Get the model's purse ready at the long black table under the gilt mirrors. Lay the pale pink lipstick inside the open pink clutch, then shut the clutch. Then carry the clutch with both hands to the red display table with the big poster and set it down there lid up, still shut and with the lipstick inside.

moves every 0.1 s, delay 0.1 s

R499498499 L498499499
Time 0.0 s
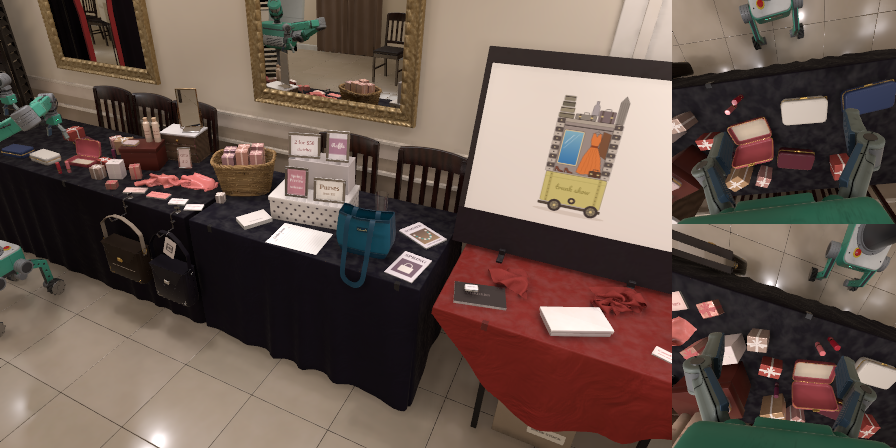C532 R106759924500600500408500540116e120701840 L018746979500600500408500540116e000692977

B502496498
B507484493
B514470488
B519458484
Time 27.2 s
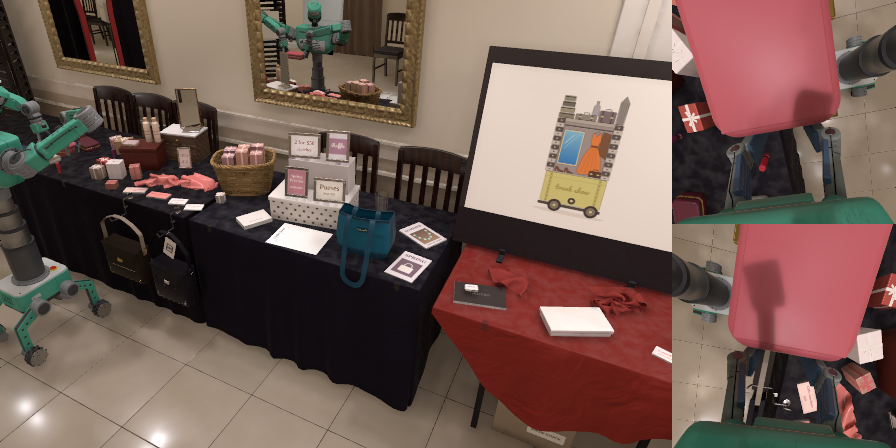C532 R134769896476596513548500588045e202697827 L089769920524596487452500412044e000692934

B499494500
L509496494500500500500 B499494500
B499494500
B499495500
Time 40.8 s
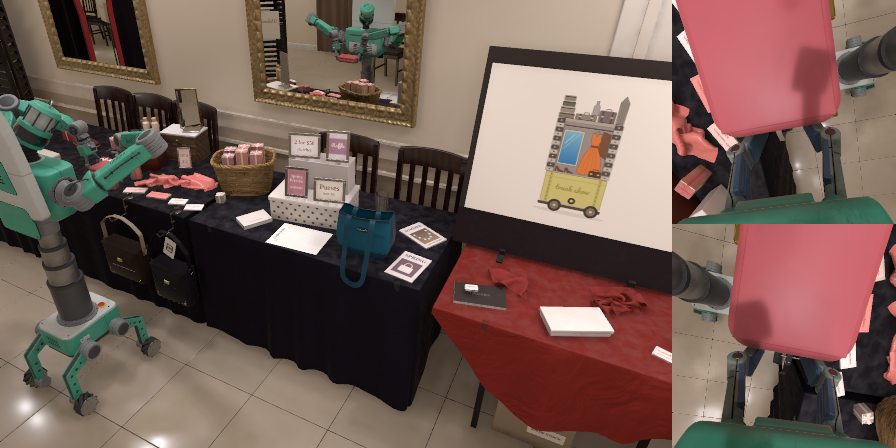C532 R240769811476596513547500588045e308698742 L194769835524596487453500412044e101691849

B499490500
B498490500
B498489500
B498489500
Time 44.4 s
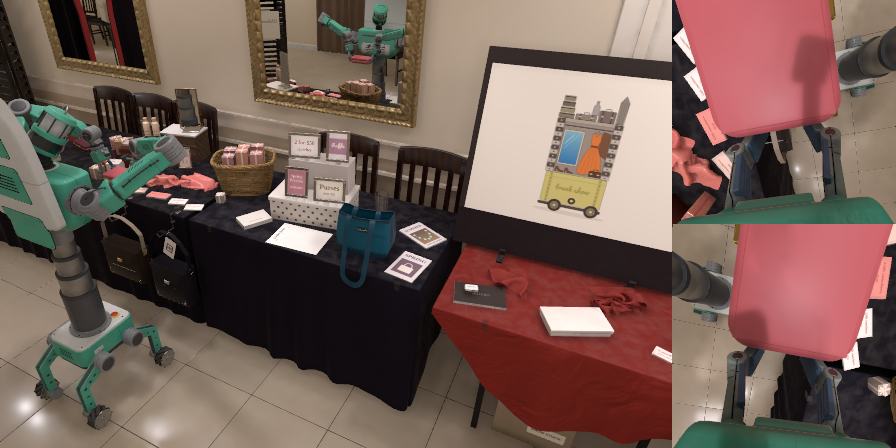C532 R263769792476596513547500588045e332698723 L218769816524596487453500412044e125691830

B496479500
B494469500
B493460500
B491453501
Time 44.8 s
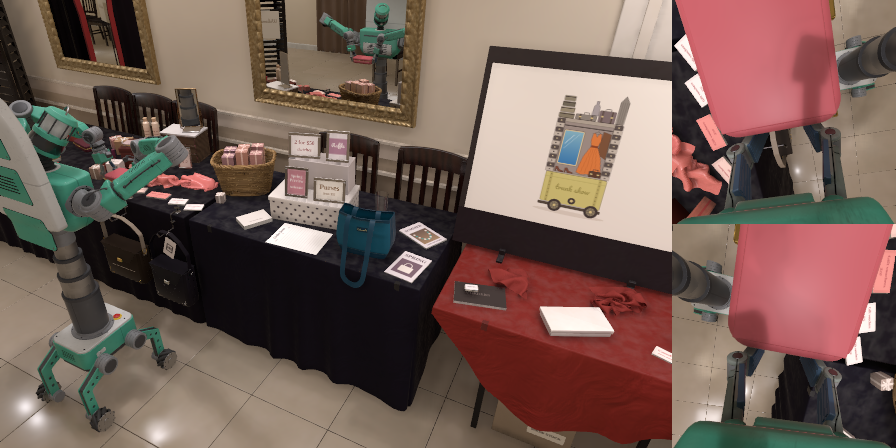C532 R270769786476596513547500588045e342698714 L225769811524596487453500412044e136691822

B490448501
B489443500
B489439500
B488436500
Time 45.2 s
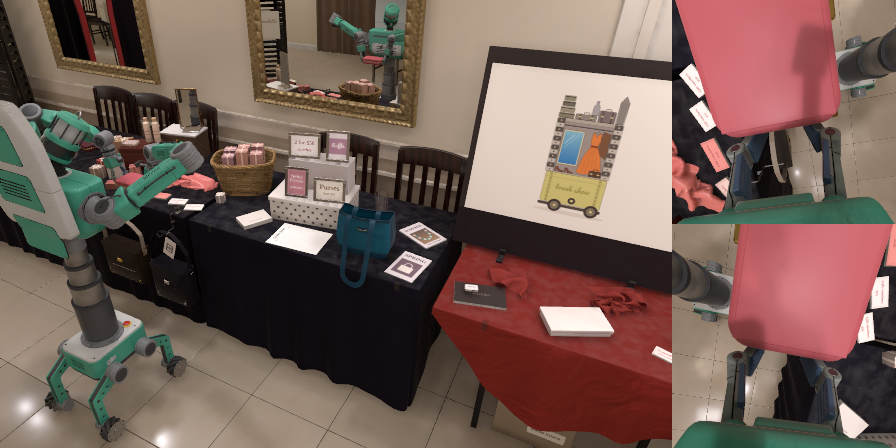C532 R291769770476596513547500588045e362698699 L245769795524596487453500412044e155691806

B487433500
B487432501
B488433501
B488436500
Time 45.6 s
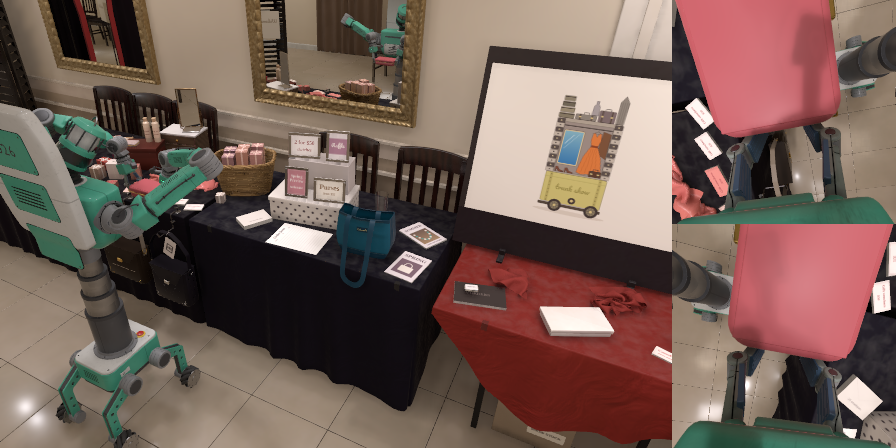C532 R317769750476596513547500588045e385698681 L271769774524596488453500412044e178691788

B488440500
B489445500
B491451500
B492457500
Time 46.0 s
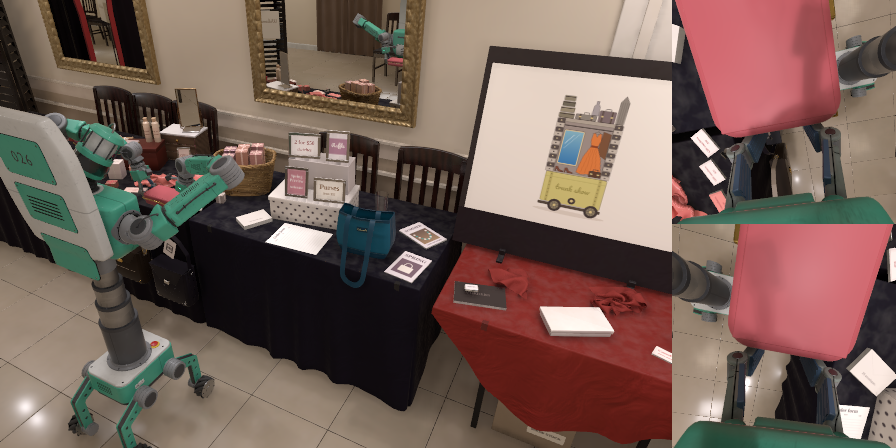C532 R337769734475596513547500588045e404698666 L291769758523596488453500412044e197691772

B493464500
B495473500
B497483500
B498492500
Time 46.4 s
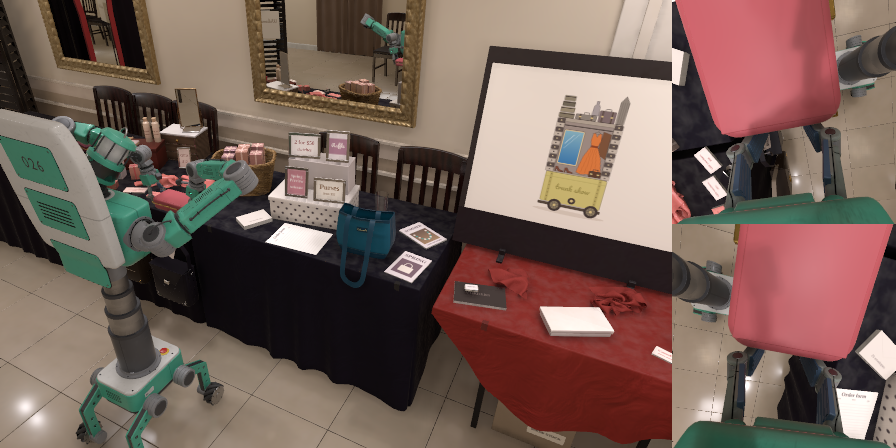C532 R347769726475596513547500588045e414697659 L301769750523596488453500412044e206692764

B500497500
B501496500
B500493500
B500488500
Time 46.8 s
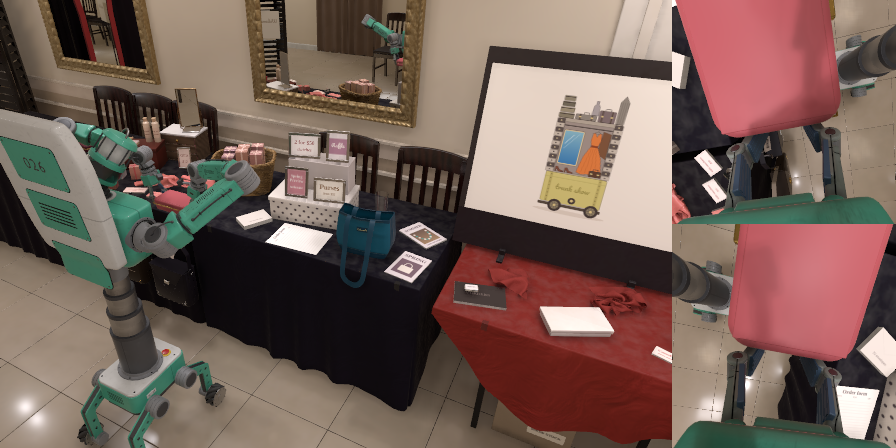C532 R347769726476596513547500588045e416697658 L301769750524596487453500412044e208692764

B501484500
B501480500
B501477500
B502475500
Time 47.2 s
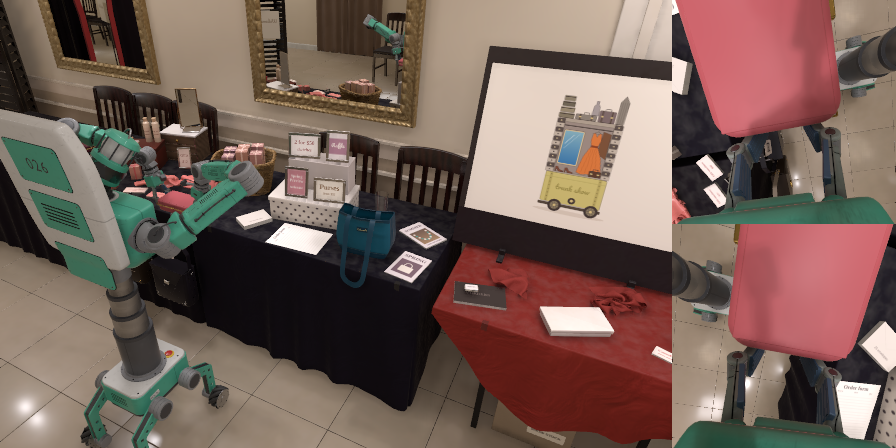C532 R354769723476596513547500588045e424698653 L308769747524596487453500412044e217691760

B502472500
B501468500
B502465500
B502461500
